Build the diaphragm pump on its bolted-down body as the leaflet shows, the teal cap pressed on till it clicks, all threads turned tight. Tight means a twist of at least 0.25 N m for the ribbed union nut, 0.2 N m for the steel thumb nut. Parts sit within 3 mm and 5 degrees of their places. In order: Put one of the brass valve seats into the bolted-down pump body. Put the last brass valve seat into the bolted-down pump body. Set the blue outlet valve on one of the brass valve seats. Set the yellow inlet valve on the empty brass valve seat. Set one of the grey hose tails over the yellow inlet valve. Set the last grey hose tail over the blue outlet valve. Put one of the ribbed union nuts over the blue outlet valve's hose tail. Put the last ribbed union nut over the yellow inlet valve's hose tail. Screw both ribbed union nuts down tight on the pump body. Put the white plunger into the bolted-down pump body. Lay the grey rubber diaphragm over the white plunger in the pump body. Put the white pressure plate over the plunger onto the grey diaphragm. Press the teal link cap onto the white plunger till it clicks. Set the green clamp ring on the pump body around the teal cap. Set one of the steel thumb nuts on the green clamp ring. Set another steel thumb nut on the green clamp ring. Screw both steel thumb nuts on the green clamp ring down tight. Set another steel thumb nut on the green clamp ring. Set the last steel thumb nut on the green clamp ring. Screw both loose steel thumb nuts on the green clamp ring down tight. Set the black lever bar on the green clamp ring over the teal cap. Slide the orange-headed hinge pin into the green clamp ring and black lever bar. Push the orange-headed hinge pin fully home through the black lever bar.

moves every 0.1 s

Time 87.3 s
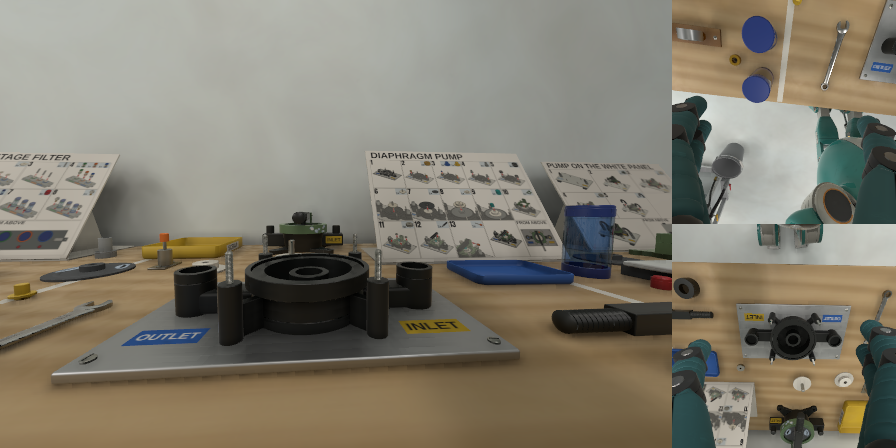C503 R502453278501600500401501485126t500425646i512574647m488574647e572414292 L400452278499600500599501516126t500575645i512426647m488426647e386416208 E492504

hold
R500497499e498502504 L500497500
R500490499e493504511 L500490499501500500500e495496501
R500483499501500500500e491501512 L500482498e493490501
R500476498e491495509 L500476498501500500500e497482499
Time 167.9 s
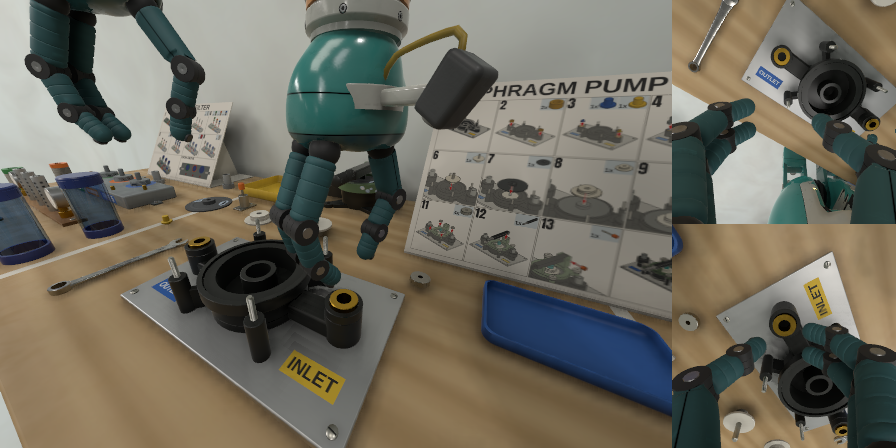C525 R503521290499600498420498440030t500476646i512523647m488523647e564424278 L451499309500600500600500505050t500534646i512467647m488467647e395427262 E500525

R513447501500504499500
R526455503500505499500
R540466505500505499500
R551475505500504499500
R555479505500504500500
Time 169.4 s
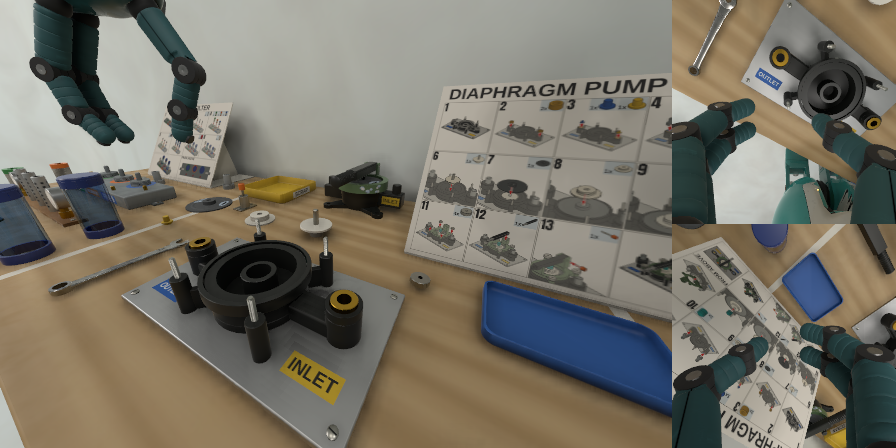C525 R579478298499600499408499461027t500477646i512522647m488522647e621423237 L451499309500600500600500504050t500534646i512467647m488467647e395427262 E500525

R549483504500504499500
R540487504500503499500
R530489503500502499500
R517494502
R505498501500501499500
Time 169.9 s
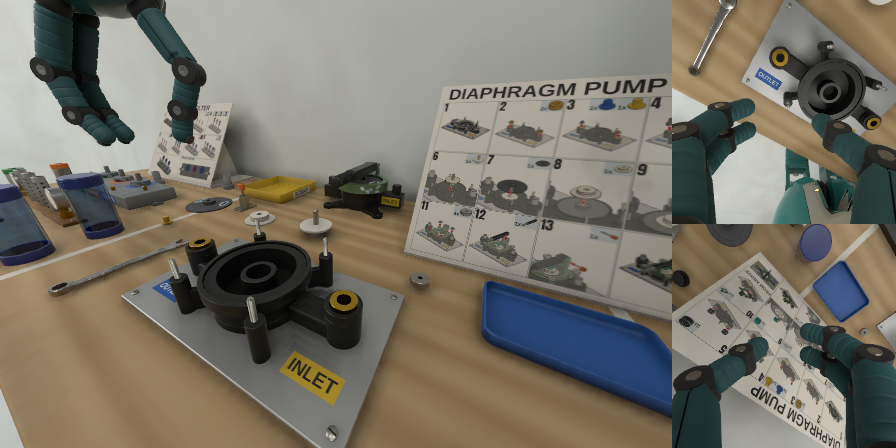C525 R599471299499600499406499465027t500477646i512522647m488522647e625426232 L451499309500600500600500504050t500534646i512467647m488467647e395427262 E500525

R500500500
hold
E498499
E482490
E452474
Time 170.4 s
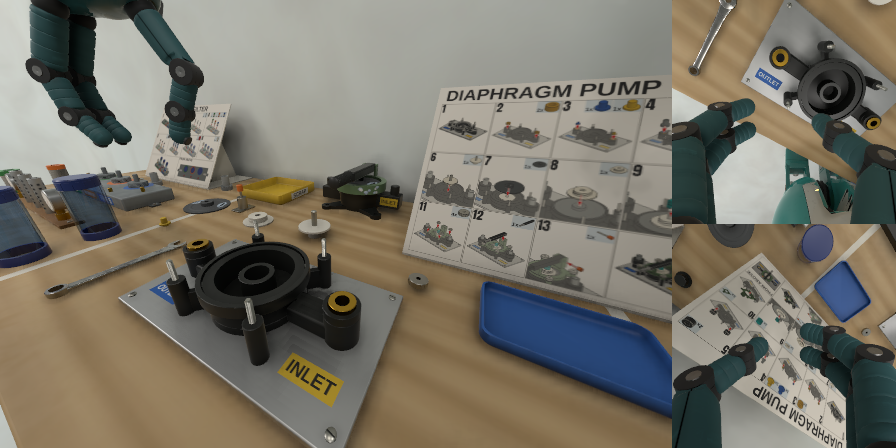C524 R597472301500600499407500464027t500477646i512522647m488522647e625426234 L450499308500600500600500506050t500534646i512467647m488467647e394427260 E499524

E418456
E390441
E377433
E380434
E400445
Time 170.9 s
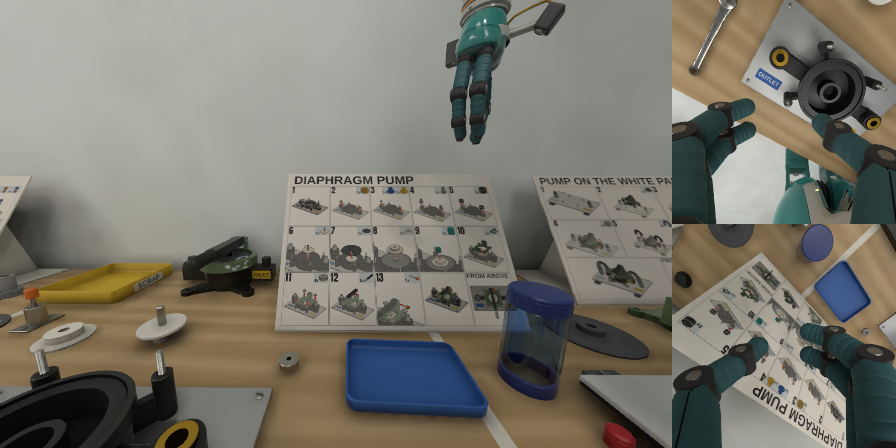C507 R544479341500600499439500421027t500477646i512522647m488522647e602434298 L414507270500600500582500557050t500534646i512467647m488467647e392435200 E468507

E433464
hold
hold
hold
hold
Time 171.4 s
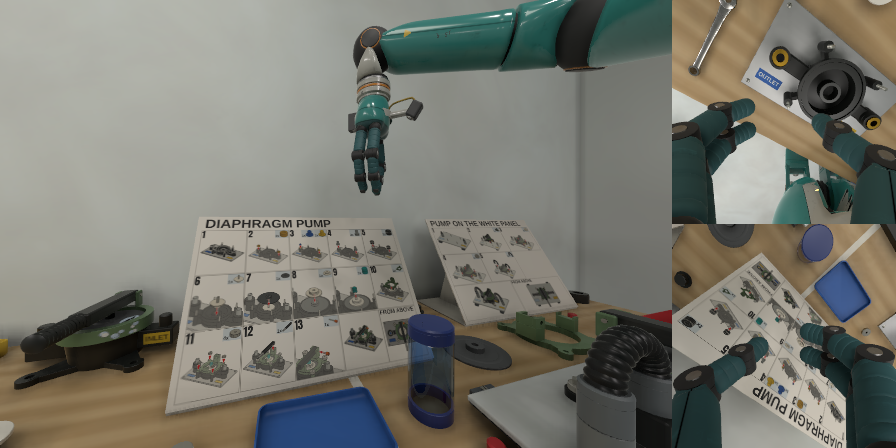C500 R516482348501600500459500409027t500477646i512522647m488522647e583437320 L406510249500600500567500574050t500534646i512467647m488467647e401438176 E454500

hold
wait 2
E510501
E532506
E563512
E594519
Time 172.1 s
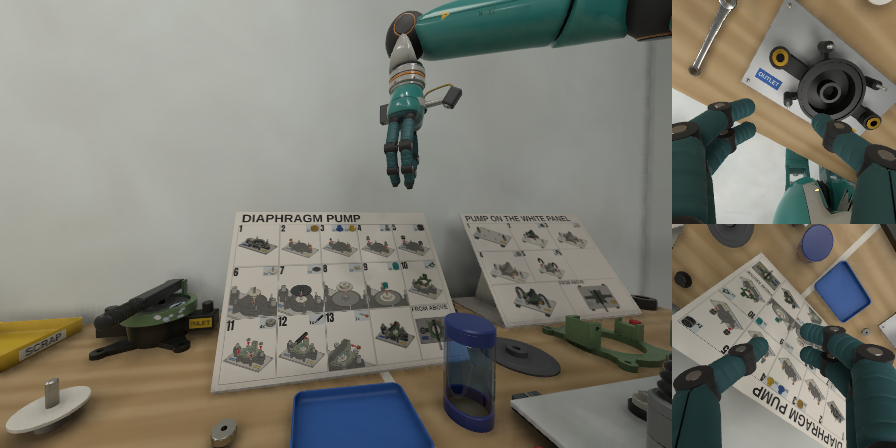C502 R536481344500600500445500417027t500477646i512522647m488522647e597436305 L411509264500600500578500562050t500534646i512467647m488467647e394437193 E464502

E622524
E641528
E650530
E649529
E637527
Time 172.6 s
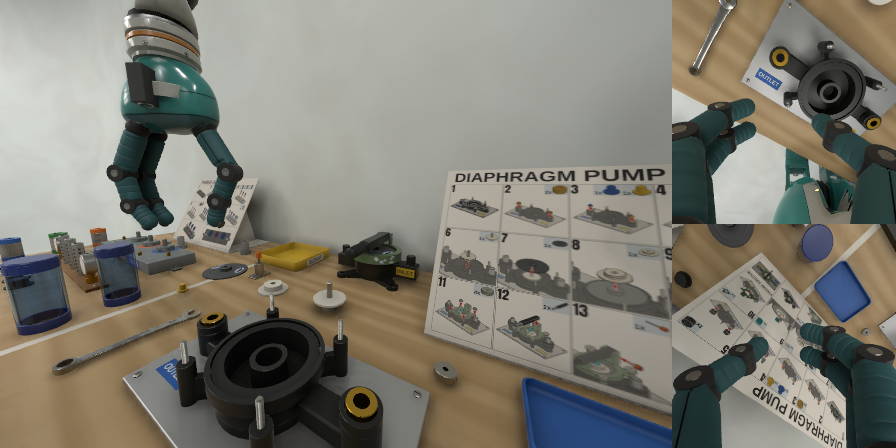C510 R602478293500600499404500471027t500477646i512522647m488522647e625433224 L456506311500600500600500498050t500534646i512467647m488467647e397434267 E503510

E617523
E588517
E553511
hold
hold
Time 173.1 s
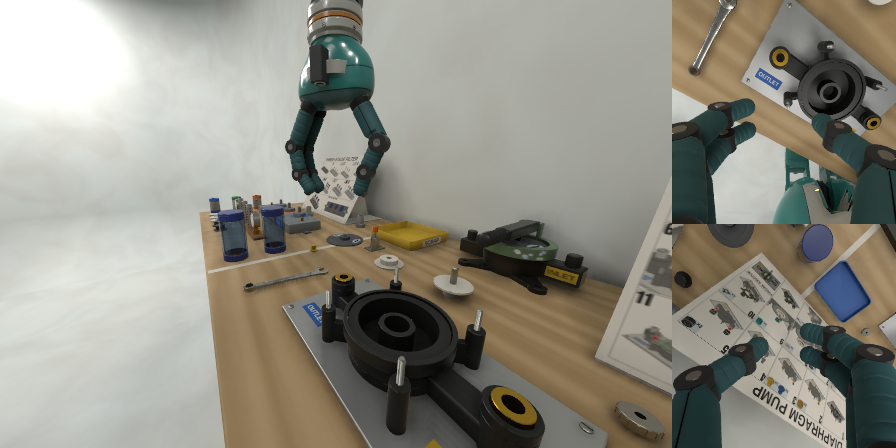C515 R622476240500600499401500517027t500477646i512522647m488522647e612430168 L498503322500600500589500454050t500534646i512467647m488467647e426431309 E530515

hold
hold
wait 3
B500501497
B500502490
B499503483
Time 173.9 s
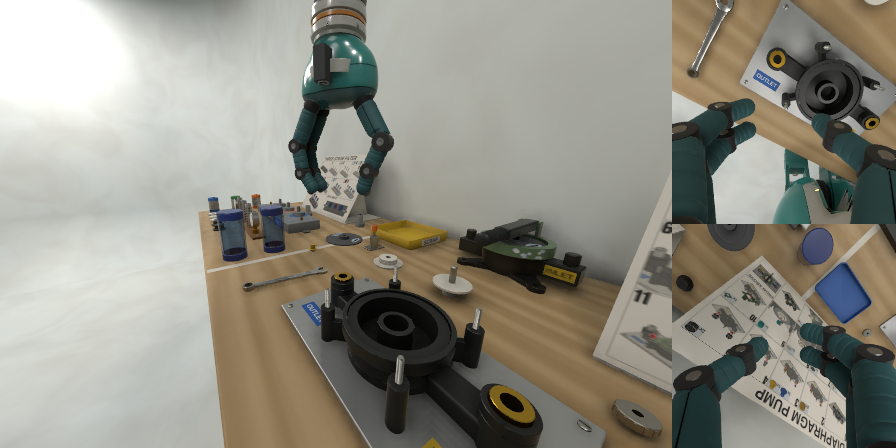C515 R622476239500600499402500517027t500477646i512522647m488522647e612430169 L499503322500600500589500453050t500534646i512467647m488467647e426431308 E530515

B499504476
B499505469
B499507462
B498508455
B498509449
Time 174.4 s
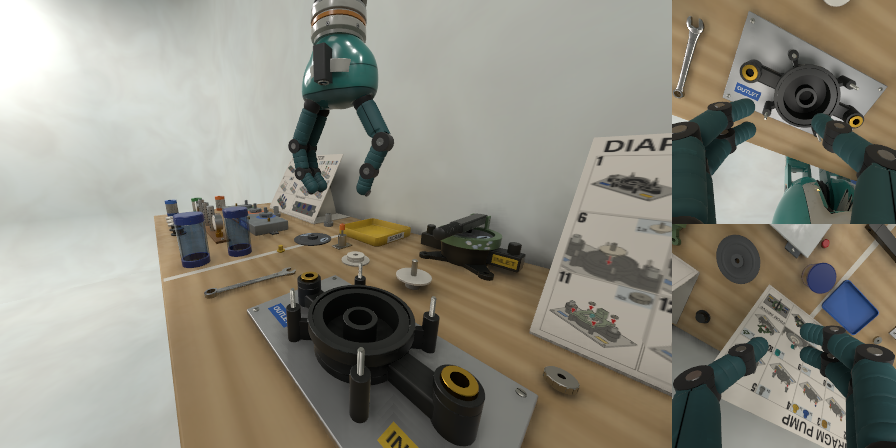C515 R622476239500600499402500517027t500477646i512522647m488522647e611430168 L499503322500600500588500453050t500534646i512467647m488467647e427431309 E530515

B498510443
B499511438
B499512434
B498513430
B498513427
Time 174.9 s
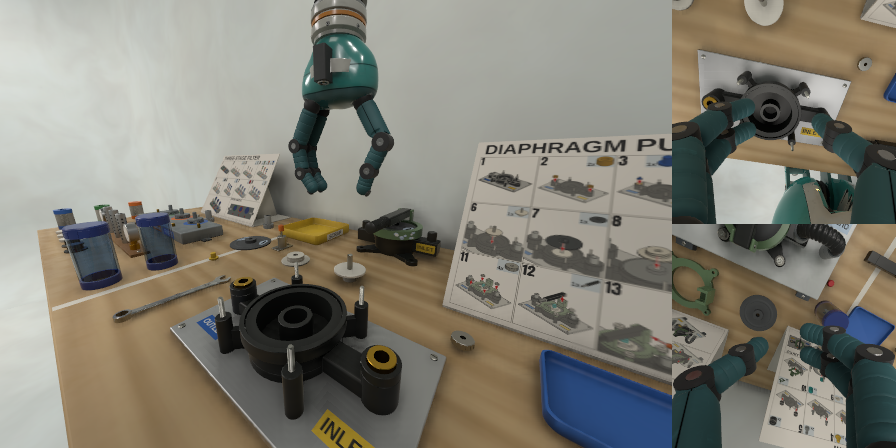C515 R622476240500600499402500517027t500477646i512522647m488522647e613430171 L499503322500600500589500453050t500534646i512467647m488467647e424431307 E530515

B498513423
B498514421
B498514420
B498514419
B498515417
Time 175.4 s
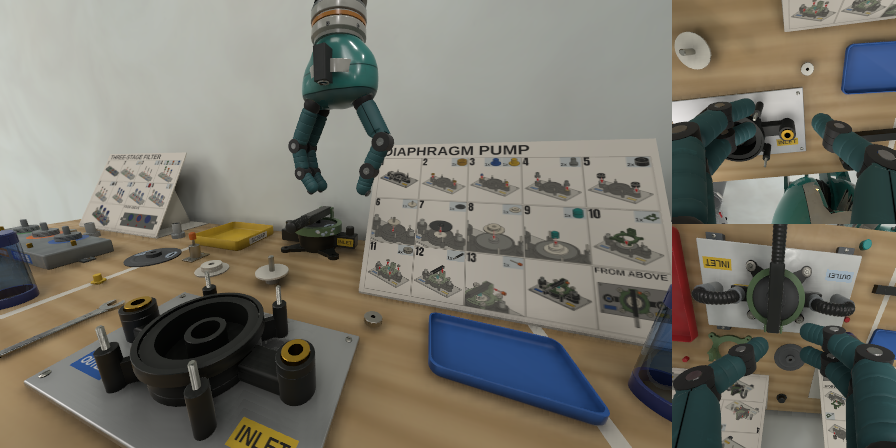C515 R622476239500600500402500517027t500477646i512522647m488522647e613430171 L499503322500600500589500453050t500534646i512467647m488467647e424431307 E530515

B497515418
B497515418
B498514421
B498513424
B498513427
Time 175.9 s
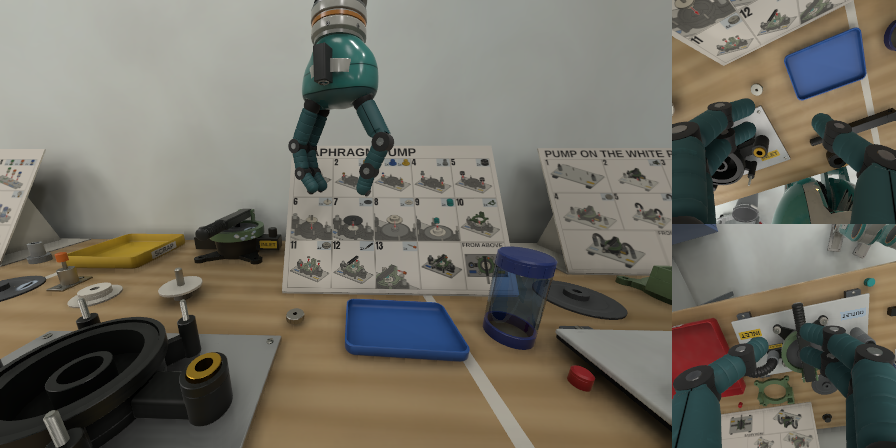C515 R622476240500600500402500517027t500477646i512522647m488522647e613430171 L499503322500600500589500453050t500534646i512467647m488467647e424431307 E530515

B498513429
B498512433
B499511438
B499510443
B498509449
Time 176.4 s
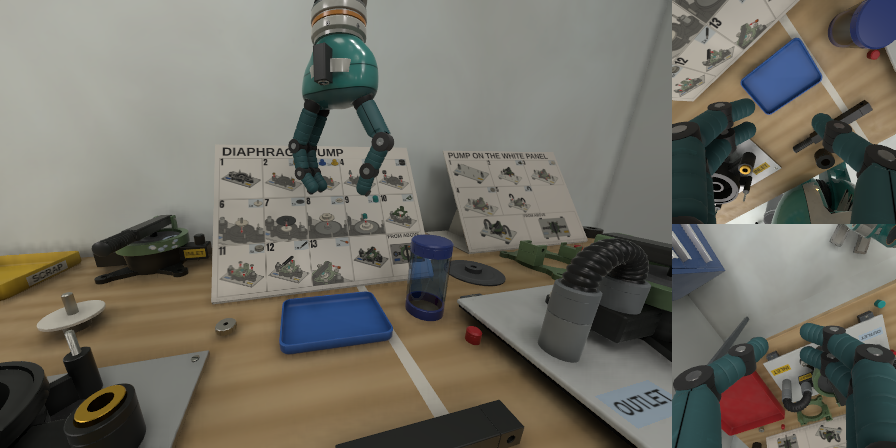C515 R622476239500600500402500517027t500477646i512522647m488522647e611430168 L499503322500600500589500453050t500534646i512467647m488467647e427431309 E530515

B498508455
B499507462
B499506468
B499504475
B499503482
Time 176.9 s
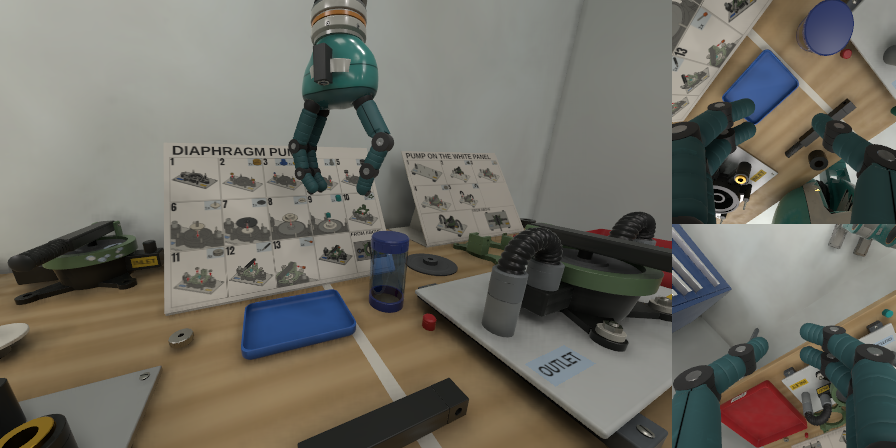C515 R622476240500600499402500517027t500477646i512522647m488522647e612430168 L499503322500600500589500453050t500534646i512467647m488467647e426431308 E530515

B500502490
hold
hold
hold
hold
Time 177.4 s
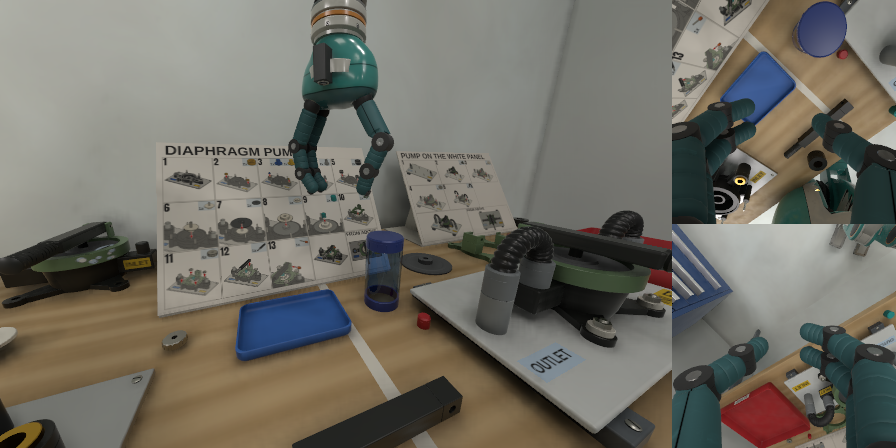C515 R622476240500600499402500517027t500477646i512522647m488522647e611430168 L499503322500600500589500453050t500534646i512467647m488467647e427431309 E530515

hold
hold
hold
L493499502500494501500t500493500i500506500m500506500
L485498504501487502500t500487500i500512500m500512500
L476497506501480502500i500512500m500512500
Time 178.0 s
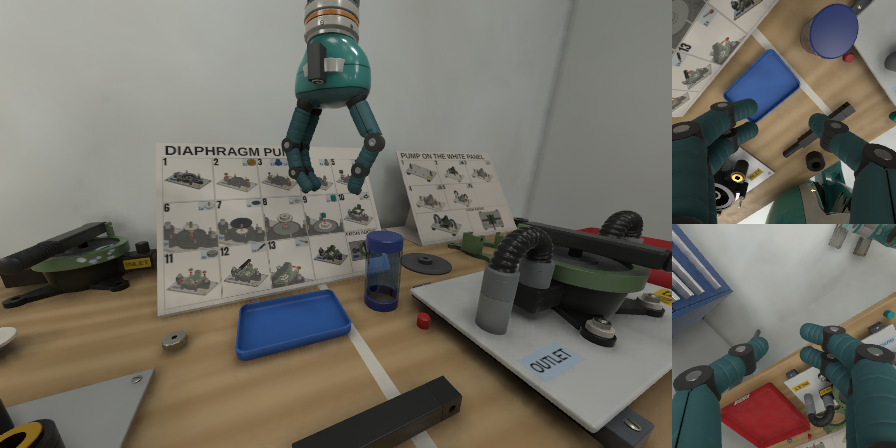C515 R622476240500600499402500517027t500477646i512522647m488522647e611430168 L496503322499600501593501462040t500528646i512471647m488471647e424431308 E530515

L467496507501473503500t500497499i500502499m500502499
L458495507501464503500t500494498i500505499m500505499
L452494505500457502500t500498500i500501500m500501500e461498485
L451496502499454500500t500494499i500505500m500505500e458502483
L452497499498453499500t500492498i500506499m500506499e456508480
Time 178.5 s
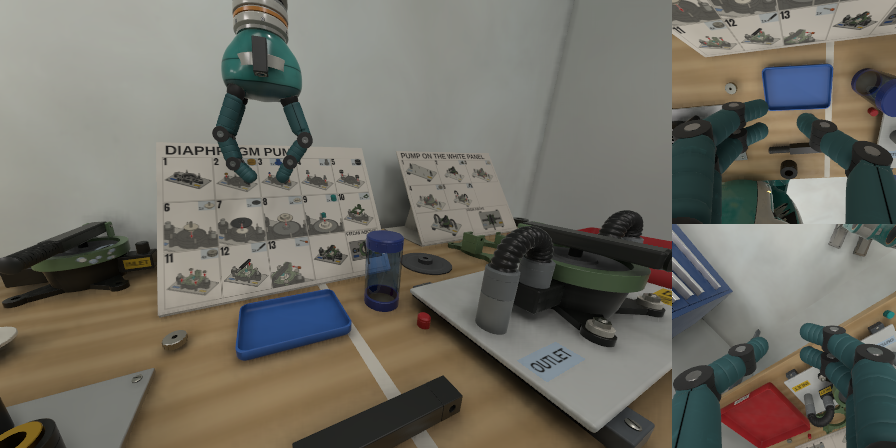C515 R622476240500600499402500517027t500477646i512522647m488522647e611430168 L475501325496600500597504523025t500520645i512478646m488478646e405431301 E530515

L455498497496453498500t500501500i500502500m500502500e457510478
L457501494495452498500t500503501
L460501492494451498500i500499501
L462502491493451497500
L464504491491452497500
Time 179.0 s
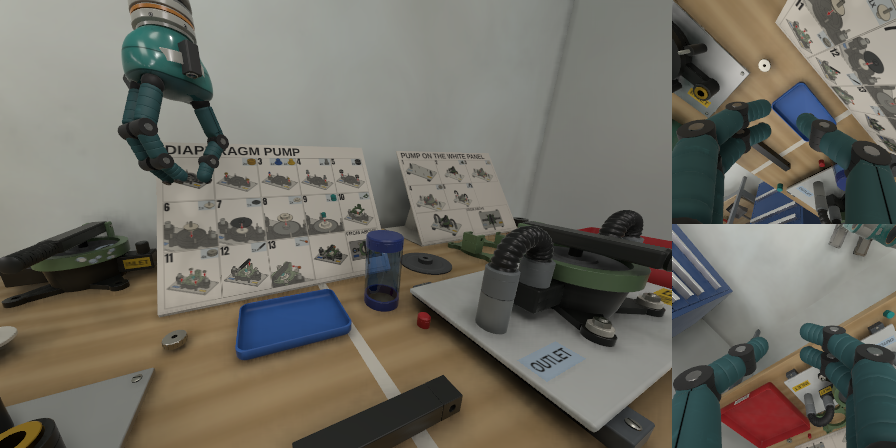C515 R622475240500600499402500517027t500477646i512522647m488522647e612430168 L450501321507599490532507594022t500520645i512481647m488481646e382441288 E530515

L466504492490451497500
L467503493489451497500
L466503494488450497500
L465502497487450497500e477524466
L465502499486450496500e481525467
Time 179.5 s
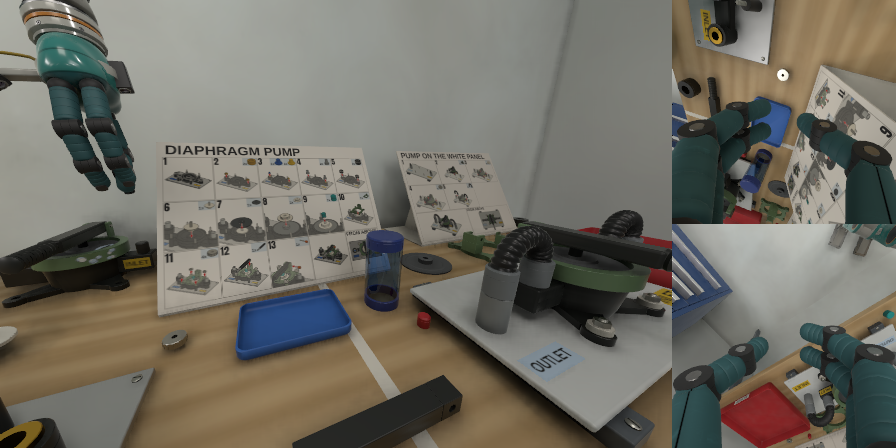C515 R622475239500600499402500517027t500477646i512522647m488522647e611430168 L431502317527595485444528578022t500520645i512481647m488481646e366455270 E530515

L467503501485450494500e484523466
L467504503483449492500e487520466
L469504507482450490500e490516469
L470505511481451488500e493512472
L472508515480452486500e496500477
